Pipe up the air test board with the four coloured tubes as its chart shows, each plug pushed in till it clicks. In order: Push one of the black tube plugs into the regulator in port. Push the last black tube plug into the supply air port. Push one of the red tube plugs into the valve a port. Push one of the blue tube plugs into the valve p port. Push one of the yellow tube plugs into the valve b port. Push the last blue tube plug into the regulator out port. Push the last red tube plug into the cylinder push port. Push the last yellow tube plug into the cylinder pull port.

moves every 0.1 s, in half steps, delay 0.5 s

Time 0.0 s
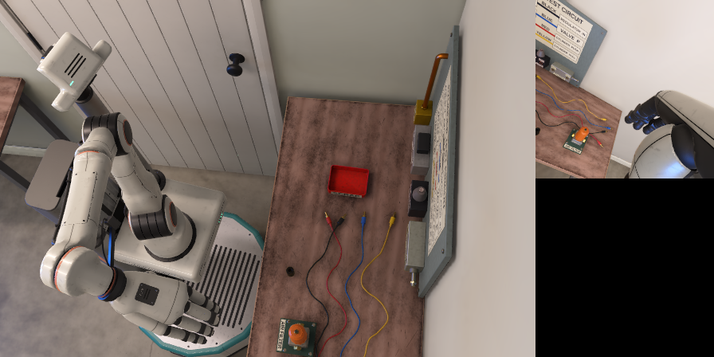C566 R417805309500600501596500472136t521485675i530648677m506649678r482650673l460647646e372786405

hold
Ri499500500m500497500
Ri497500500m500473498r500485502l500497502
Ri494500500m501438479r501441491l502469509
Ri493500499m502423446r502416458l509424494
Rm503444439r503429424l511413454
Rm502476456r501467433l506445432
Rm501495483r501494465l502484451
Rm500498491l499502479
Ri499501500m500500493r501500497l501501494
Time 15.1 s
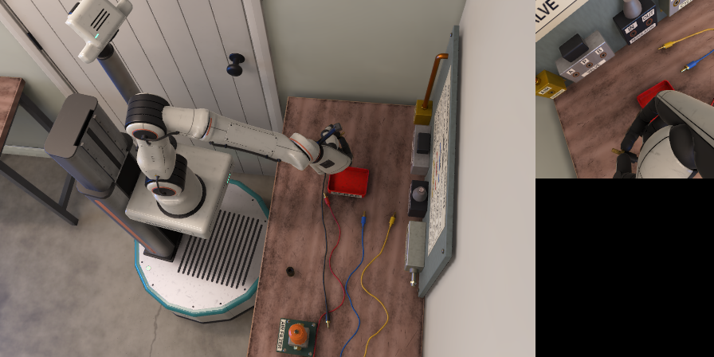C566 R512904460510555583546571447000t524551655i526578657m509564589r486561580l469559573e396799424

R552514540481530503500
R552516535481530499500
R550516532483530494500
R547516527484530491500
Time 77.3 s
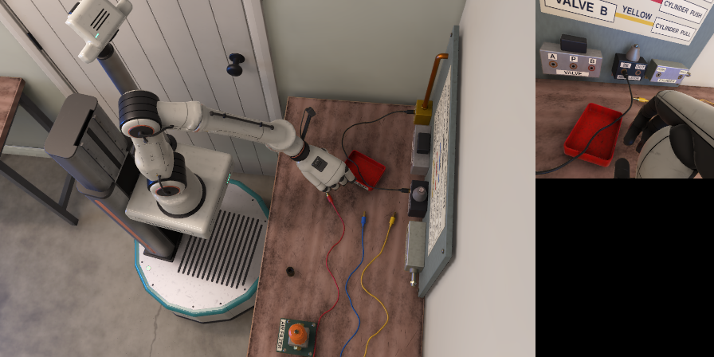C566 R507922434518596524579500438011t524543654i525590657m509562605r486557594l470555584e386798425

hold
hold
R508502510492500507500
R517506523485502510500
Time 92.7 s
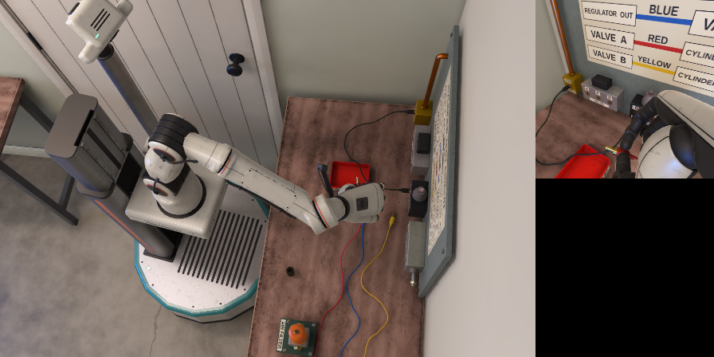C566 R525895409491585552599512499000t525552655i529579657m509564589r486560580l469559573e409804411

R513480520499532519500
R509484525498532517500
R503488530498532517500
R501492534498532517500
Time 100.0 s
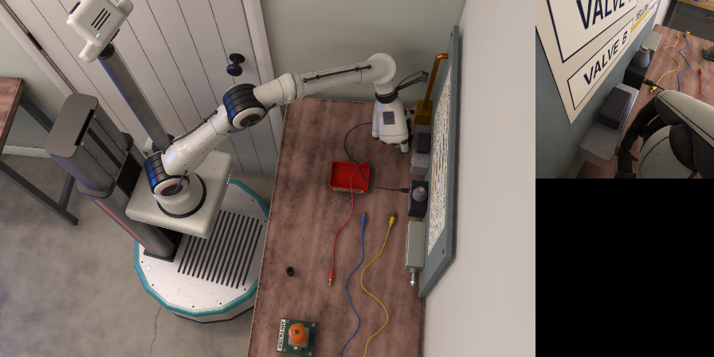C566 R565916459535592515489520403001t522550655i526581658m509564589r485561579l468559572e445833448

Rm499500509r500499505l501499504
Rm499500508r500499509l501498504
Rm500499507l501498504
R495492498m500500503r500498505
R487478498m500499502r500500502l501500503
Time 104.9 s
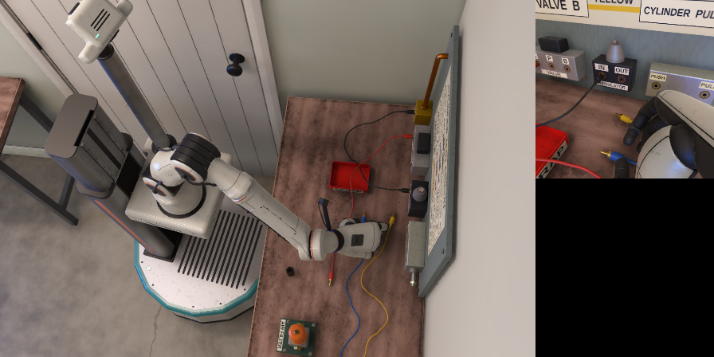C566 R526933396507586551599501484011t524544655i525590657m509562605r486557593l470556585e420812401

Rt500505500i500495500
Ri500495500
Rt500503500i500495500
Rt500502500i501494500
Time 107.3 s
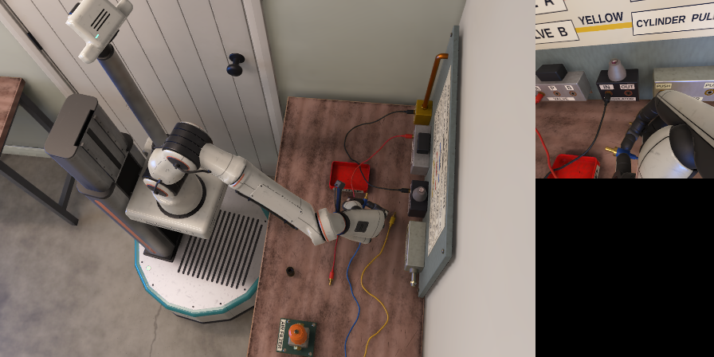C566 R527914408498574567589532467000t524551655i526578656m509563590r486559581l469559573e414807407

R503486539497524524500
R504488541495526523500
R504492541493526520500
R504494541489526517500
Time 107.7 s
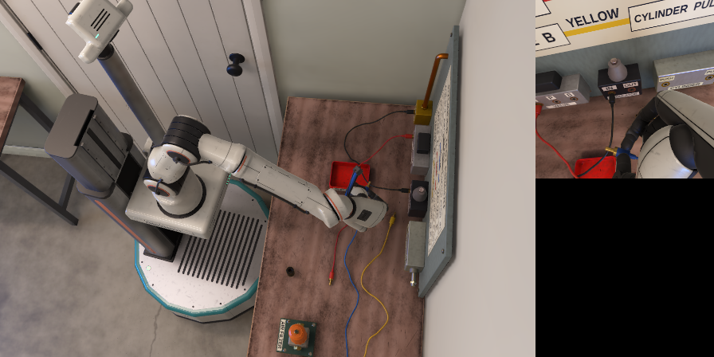C566 R528910414495572569575548456000t524551655i526578656m509564589r486561580l469559573e414806411

R505496543488528516500
R506498544487530514500
R506502544485530510500
R506504544483530507500
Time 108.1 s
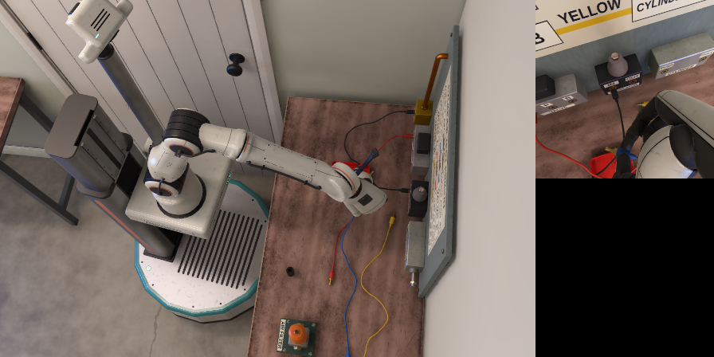C566 R529908423496574567556558440000t524551655i526578656m509564589r486561580l469559573e414805416

R508504544481530503500
R510506543482530501500
R512508542482528496500
R512510539483528494500
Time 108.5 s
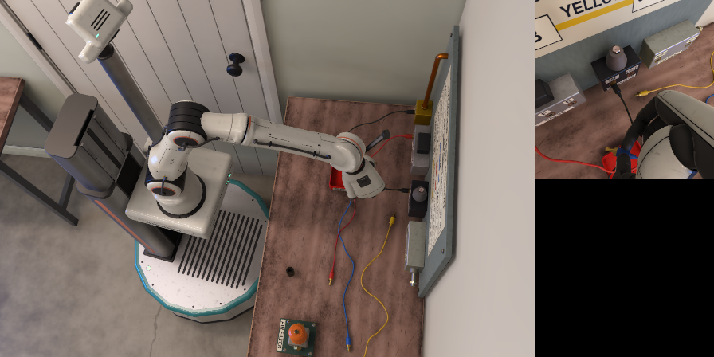C566 R531908432503580559534555424000t524551655i526578656m509564589r486561580l469559573e415806422

R513510536484528491500
R515512535483528489500
R519512531482526485500
R521514525484524484500
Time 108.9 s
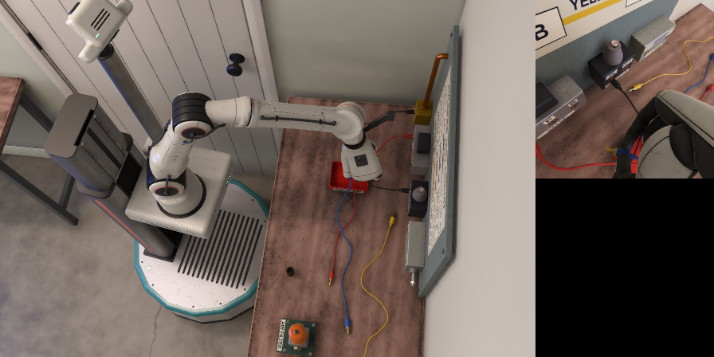C566 R535910441515588545515543411000t524551655i526578656m509564589r486561580l469559573e418807428

R521512518489522483500
R522510511492518486500
R524508507495510491500
R523508501497504495500
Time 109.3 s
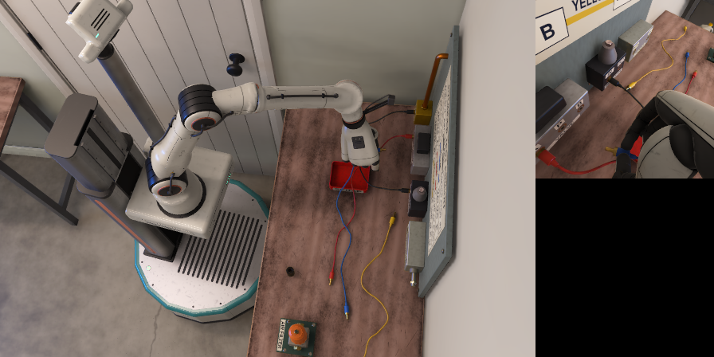C566 R539913447530591528499530405000t524551655i526578656m509564589r486561580l469559573e422810436

R515504498501502497500
hold
hold
hold
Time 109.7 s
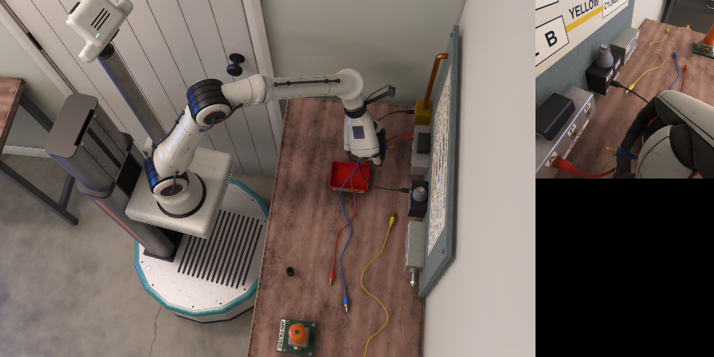C566 R547916450542589517489523403000t524551655i526578656m509564589r486561580l469559573e427814441

hold
hold
hold
R496496497
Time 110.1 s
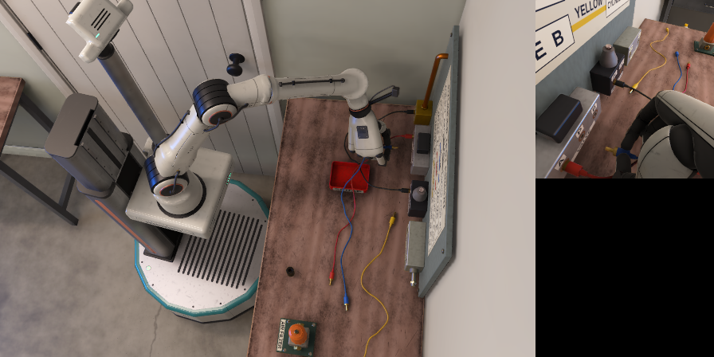C566 R548917450543589517488524404000t524551655i526578656m509564589r486561580l469559573e429815441

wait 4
R508498498499504498500
R520498496498506496500
R528498496499508498500
R529498495500510496500
R525498495500508496500
R519498497499506498500
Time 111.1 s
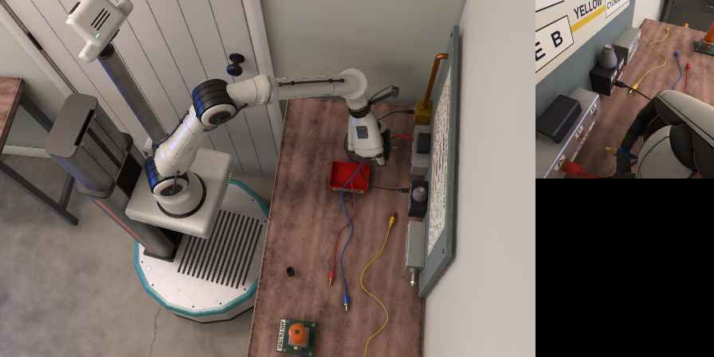C566 R549917450543589516487524404000t524551655i526578656m509564589r486561580l469559573e429816441

R516496496499504498500
R513498495
R510498497
R508496498
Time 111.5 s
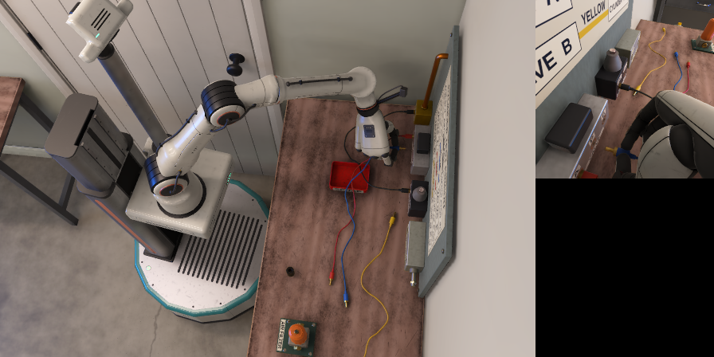C566 R555917449546588513482524405000t524551655i526578656m509564589r486561580l469559573e434820443

R505498497
R505498497
R504498498
hold
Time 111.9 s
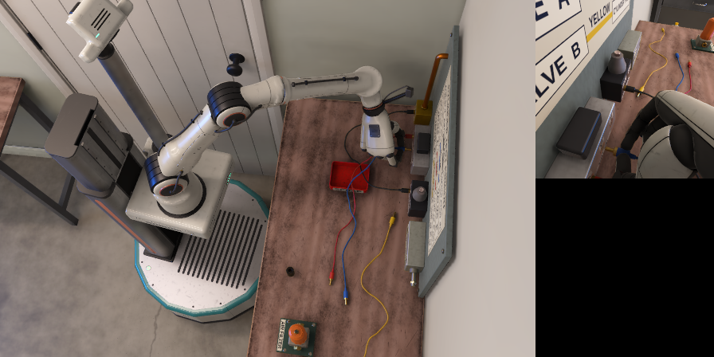C566 R559917448547588512480523405000t524551655i526578656m509564589r486561580l469559573e437823443

hold
R506496499
R512496498
R516496496
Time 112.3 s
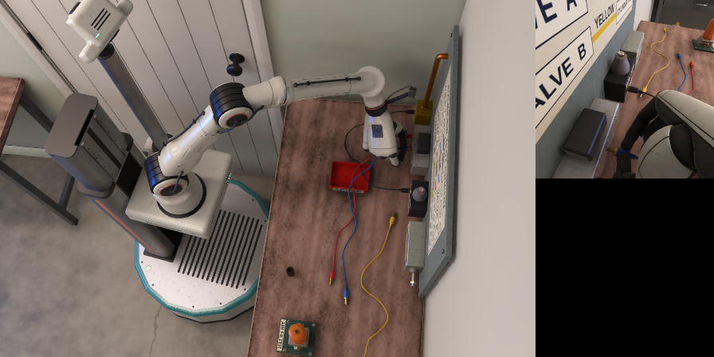C566 R560917448547588512480523405000t524551655i526578656m509564589r486561580l469559573e438824443

R515496498
R517496498
R521496497
R519496497
R515494498
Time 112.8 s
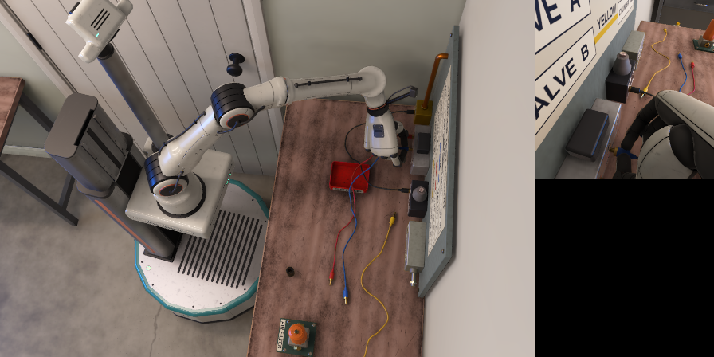C566 R562917448547588511480523405000t523551654i526578657m509564589r486561580l469559573e440826443

hold
hold
R508496498
R501496497
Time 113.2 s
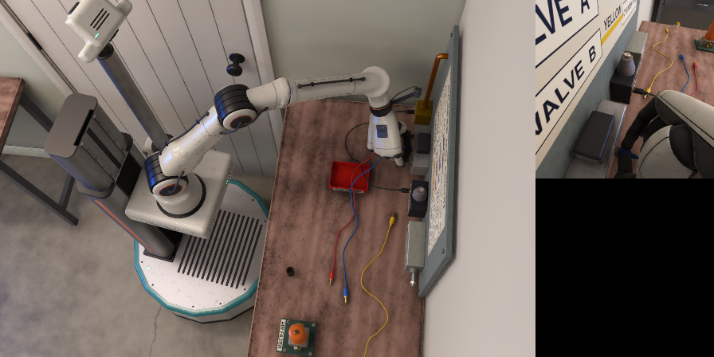C566 R564917448547588511480523405000t522552654i526578657m509564589r486561580l469559573e441827443

R496496497
R495498498
hold
hold
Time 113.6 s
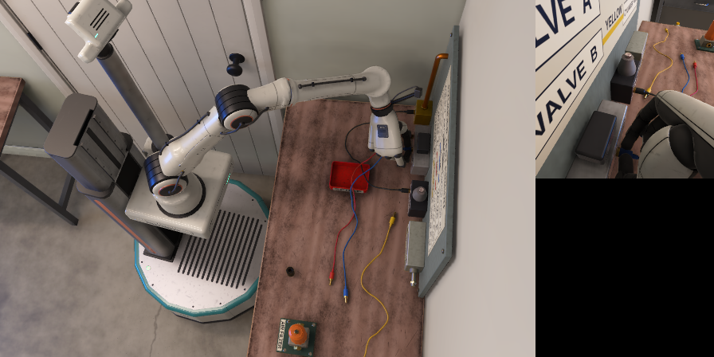C566 R564917448547588511480523405000t521552654i526579657m509564589r486561580l469559573e441827443

Rt503515493i503486492
Rt501505498i501495498
Rt500499500i500501500
Rt500498500
Rt500498500i499502500
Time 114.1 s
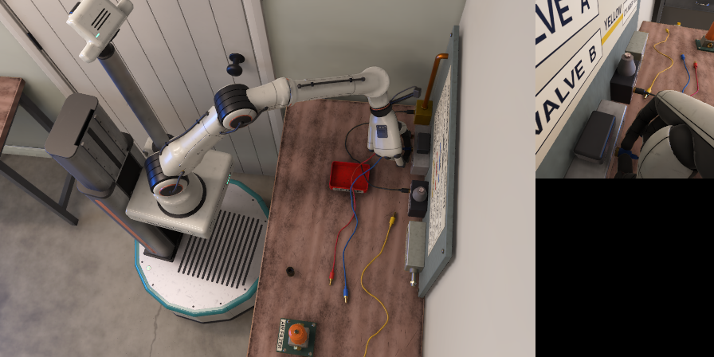C566 R564917448547588511480523405000t522552654i526578657m509564589r486561580l469559573e441826443

R497498499t500498500i499502500
Rt501495500i499508499m500499503r500499502l500499502
Rt501488501i498513499m500499508r500498506l500500504
Rt502491501i499510500m500499508r500498505l501497507
Rt501496500m500500509r500498509l501499504
Rm500499508l501498506
Rm499499507r500499507l501499505
R496494497r500500503l501498504
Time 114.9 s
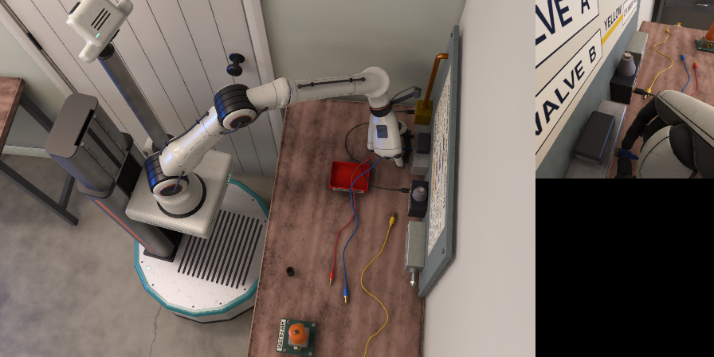C566 R564917447547588512480523405006t522546654i525585656m509564590r486560581l469559574e441826443

R488482500m500500502r500500502l500500502
R479468495t501501500l500500501
R471460480500496500500m500500501
R466460459497492499500
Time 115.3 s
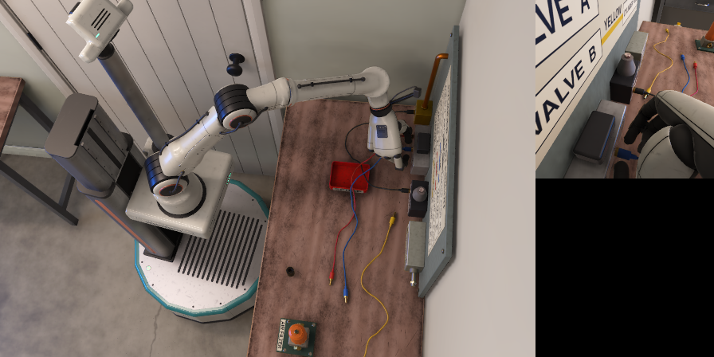C566 R564917447547588512480523405016t524540655i524592657m509562602r486558591l469557581e440826443

R462466436495484498500
R460476419490478499500
R460490410490474499500
R461500405489472497500
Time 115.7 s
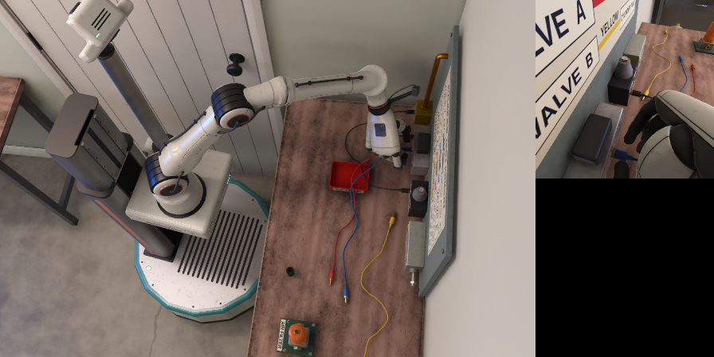C566 R561912447547587512481523405015t524540655i525593657m509562605r486557593l469556584e436822442

R463510404489472497500
R464518406488472495500
R464526406488472495500
R466532409490472494500
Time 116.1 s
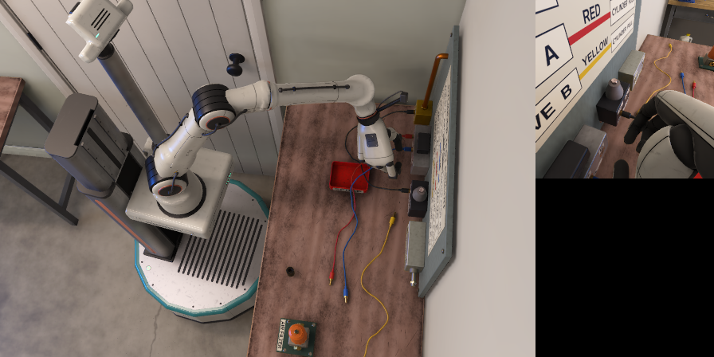C566 R553906432546587514495519402015t524541655i525593657m509562605r486557593l469556584e423811433

R470540416489474492500
R474544423489476492500
R482544443492480493500
R491542459494484494500
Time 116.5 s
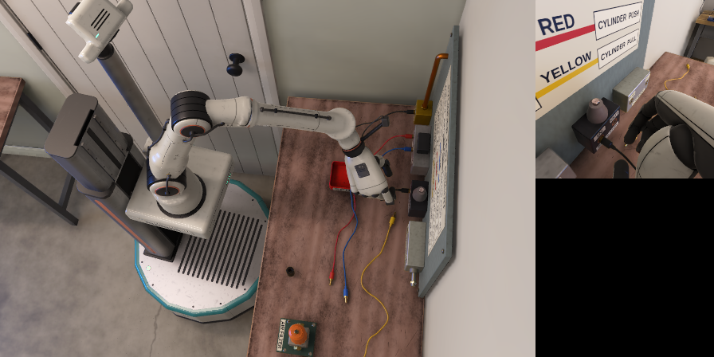C566 R545910412545587518518511402015t524541655i525593657m509562605r486557593l469556584e413805425

R499538478495488496500
R507532492
R510520501499498498500
R505506502
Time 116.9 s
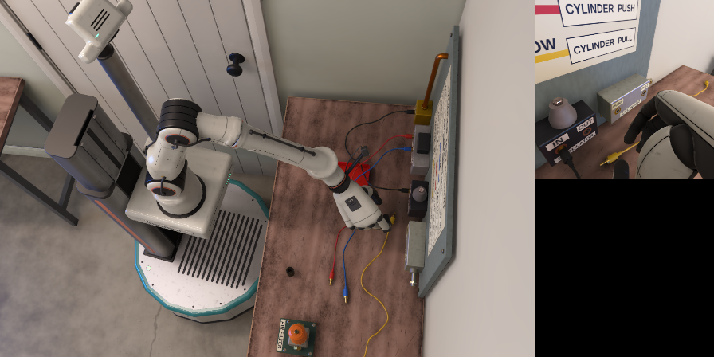C566 R539919395545587522538503408015t524541655i525593657m509562605r486557593l469556584e411804419

hold
R497498499
hold
hold
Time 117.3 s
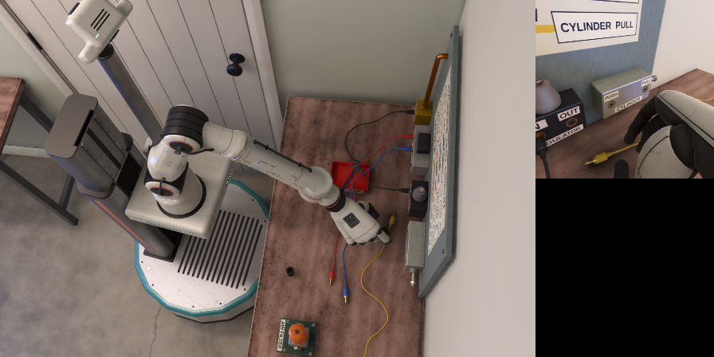C566 R539927391545586524546501411015t524541655i525593657m509562605r486557593l469556584e415806417

R507502505500502500500
R523510512500504500500
R535520517500504500500
R540526519500504500500
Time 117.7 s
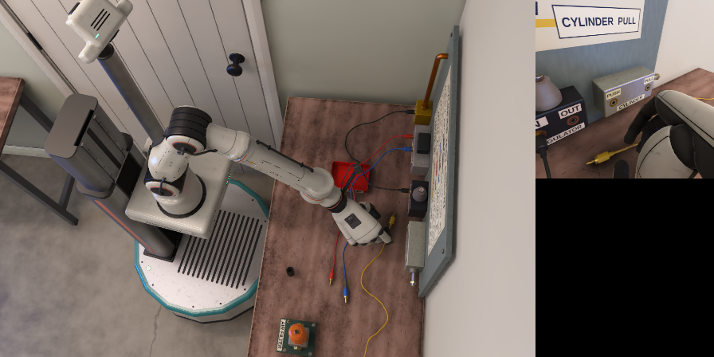C566 R540928392545586524546501411015t524541655i525593657m509562605r486557593l469556584e415806417

R531528515500504500500
R516526507
R503516501
hold
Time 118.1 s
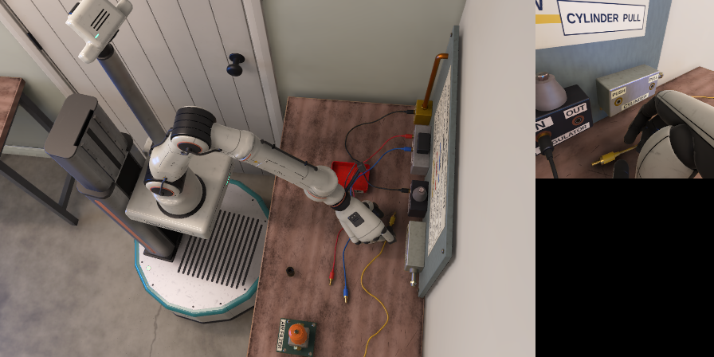C566 R544930394545586523544501410015t524541655i525593657m509562605r486557593l469556584e420808418

R497498499
hold
Ri500499500
Rt500504500i500495500
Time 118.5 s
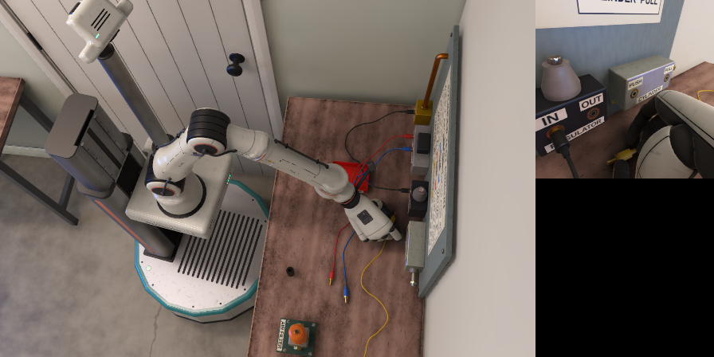C566 R549936396545586522542501409015t525541655i525593657m509562605r486557593l469556584e427812418

hold
Rt500504500i501494500
Rt500503500i501494500
Ri501494500
Rt500503500i501494500
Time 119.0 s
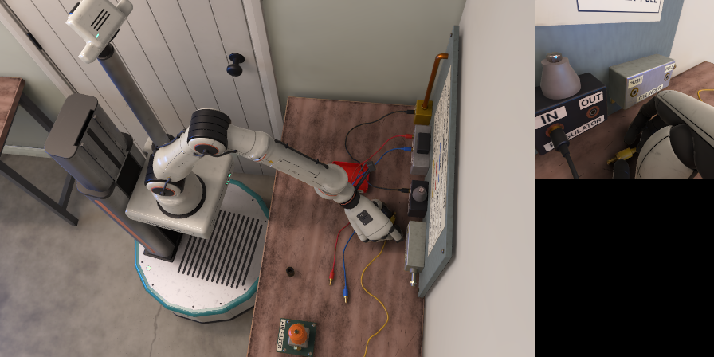C566 R549936396545586522542501409012t525543655i525590657m509562605r486557593l469556584e427812418

Rt500503500i501494500
Rt500504500i500494500
Rt500504500i500499499
Rt500504498i500496497m500500499
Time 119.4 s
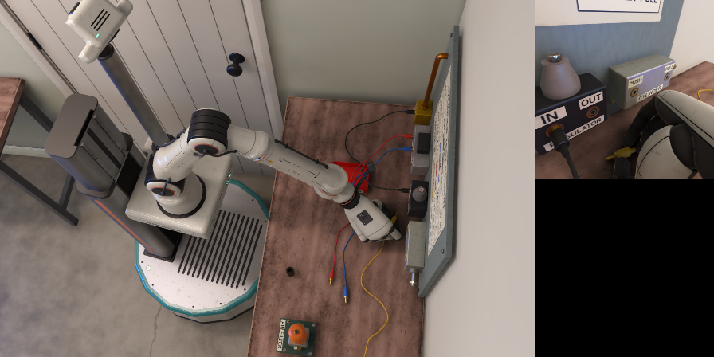C566 R549936396545586522542501409006t525546655i526585657m509562605r486557593l469556584e427812418

Rt501511494i502489493m500500496r500500496l501500497
Rt502517491i503482490m500500495l501501496
Rt502517491i503483490m500500495r500500496
Rt502519491i502481490m500500495r500500496l501501496
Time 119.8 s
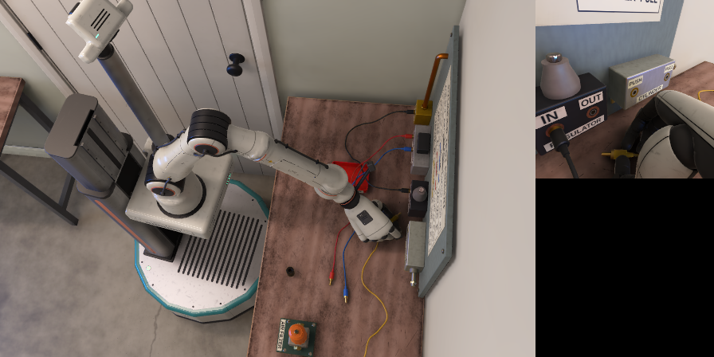C566 R549936396545586522542501409001t525548655i526580658m509562605r486557593l469556584e427812418

R496488500t503519490m500500496r500500496
R490470499500502496500t504515493i498485492m500500496r500501496l501501497
R481452499499506494500t503510495i501489494m500500496r500501496l500501497
R470440499499514494500t503508496i501492495m500500496r499501496l500501497
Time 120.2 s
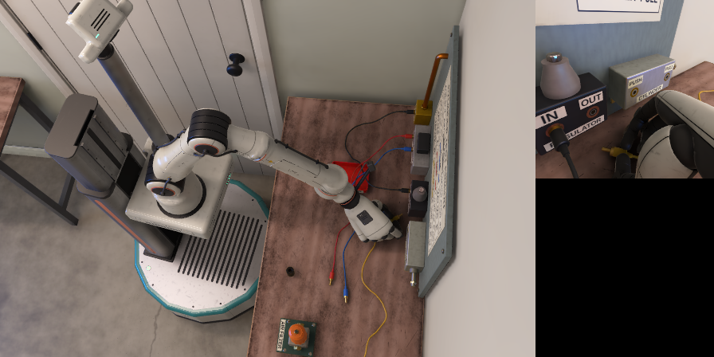C566 R549936396545586522542501409000t524550654i533577656m509562600r486557590l470557580e427812418

R467430507501520493500t503509495i500491494m500500496r499501496l500501497
R469426519501524493500t503512494i502489493m500501496r499501496l500501497
R477428538503526496500t503514493i503487492l500501498
R486434553506526499500t503516492i503485491m500502498r500502498
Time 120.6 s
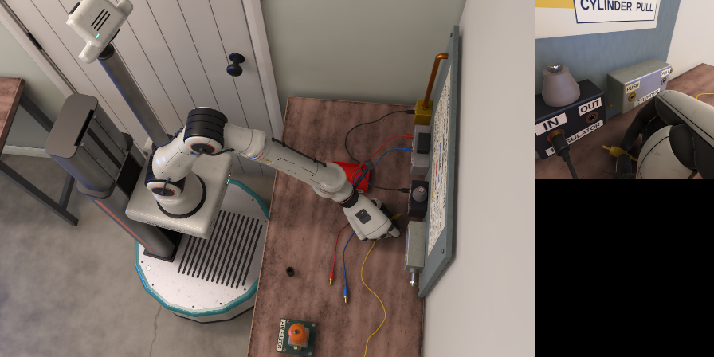C566 R547931396548585521540499409000t524551655i528577657m509562595r486558585l470558576e422809419

R492448568510524501500t503518491i503484490
R493468579512520505500t504520490i503482489r500502499
R495486585515518510500
R493504586517516514500
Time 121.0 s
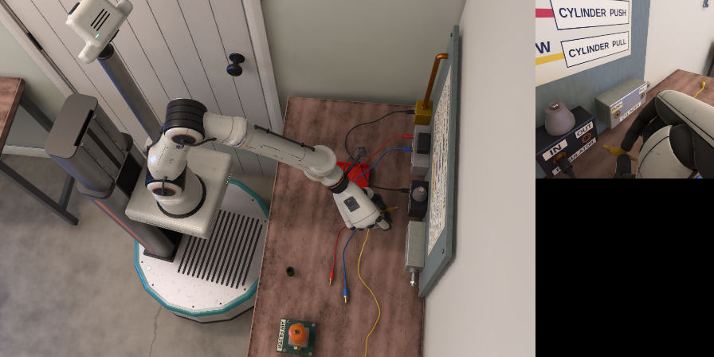C566 R542915399556582512524498403000t524550654i526577657m509563590r486559580l469559573e411804423

R497516586518514515500
R503526583517512518500
R510530572517512518500
R520532557518512515500
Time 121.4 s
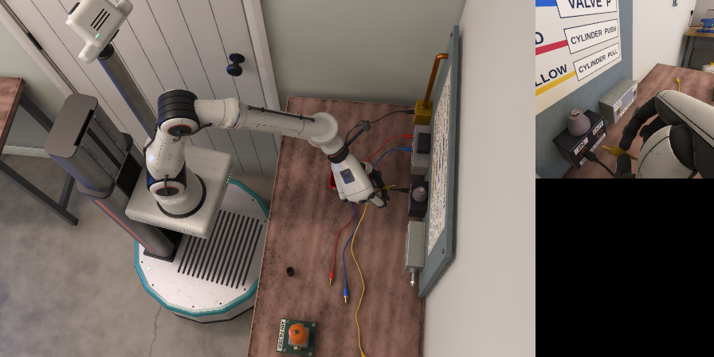C566 R540907418554584509505508400000t524551654i527577657m509564589r486561579l469559572e410803429

R528528537515510510500
R528520517509506504500
R521510505
hold
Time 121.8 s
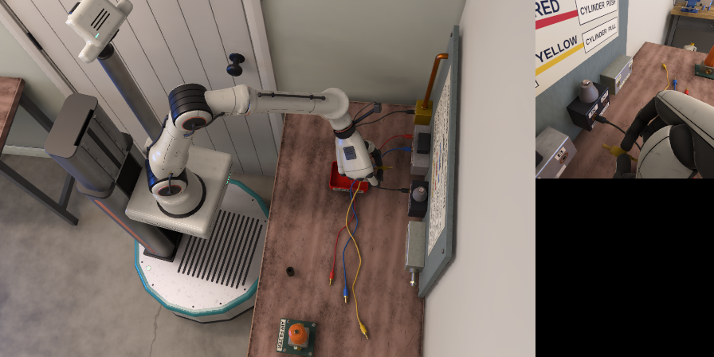C566 R541912433546588512494517402000t524551654i526577657m509564589r486561579l469559572e418808434

Rt504517491i503484490
Rt503513494i502488493m500501499r499501499l500500499
Rt503509496i501492495m500501498r499501498l500501499
Rm500500499r500501499l500500499
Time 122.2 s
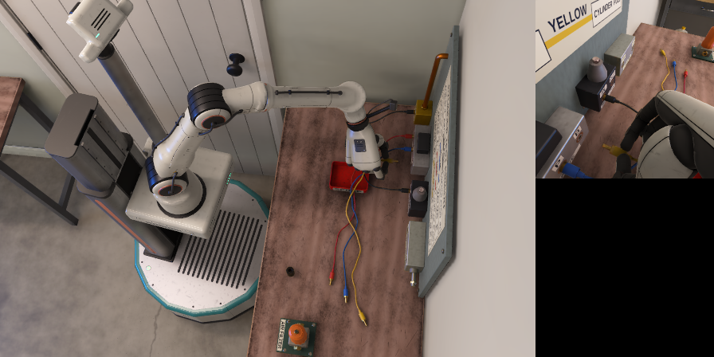C566 R547917438543589516487523404000t524551654i526577657m509564589r486561579l469559572e427813437

R507498496501500502500
R522496495500500504500m500499501l501499501
R530496492501500506500
R528496493501500506500
